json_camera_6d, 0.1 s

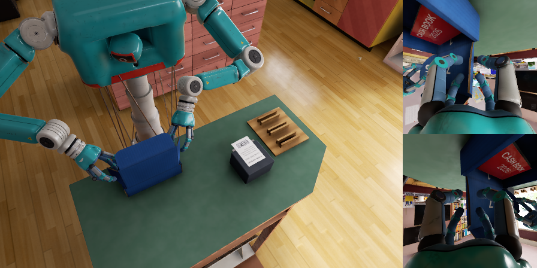R -284 128 866, 69 60 41, 70 -69 -19, 39, tips 0 -27 123, 26 0 123, 0 26 123, -26 0 123. L -81 44 931, -20 97 11, 75 7 66, 39, tips 0 27 123, 26 0 123, 0 -26 123, -26 0 123. Base. Camera 918, 1 -59 -81
{"right": {"position": [-0.284, 0.128, 0.866], "rotation": [-0.170, -0.413, 0.895, 0.701, -0.689, -0.185], "gripper": 0.039, "thumb": [0.000, -0.027, 0.123], "index": [0.026, 0.000, 0.123], "middle": [0.000, 0.026, 0.123], "ring": [-0.026, 0.000, 0.123]}, "left": {"position": [-0.081, 0.044, 0.931], "rotation": [-0.631, -0.214, 0.745, 0.750, 0.074, 0.657], "gripper": 0.039, "thumb": [0.000, 0.027, 0.123], "index": [0.026, 0.000, 0.123], "middle": [0.000, -0.026, 0.123], "ring": [-0.026, 0.000, 0.123]}, "base": [0.000, 0.000, 0.000]}

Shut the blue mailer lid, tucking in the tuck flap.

{"right": {"position": [-0.305, 0.110, 0.854], "rotation": [-0.213, -0.404, 0.890, 0.686, -0.710, -0.158], "gripper": 0.070, "thumb": [0.000, -0.042, 0.123], "index": [0.041, 0.000, 0.123], "middle": [0.000, 0.042, 0.123], "ring": [-0.042, 0.000, 0.123]}, "left": {"position": [-0.076, 0.014, 0.927], "rotation": [-0.597, -0.225, 0.770, 0.773, 0.097, 0.627], "gripper": 0.070, "thumb": [0.000, 0.042, 0.123], "index": [0.042, 0.000, 0.123], "middle": [0.000, -0.042, 0.123], "ring": [-0.041, 0.000, 0.123]}, "base": [0.000, 0.000, 0.000]}
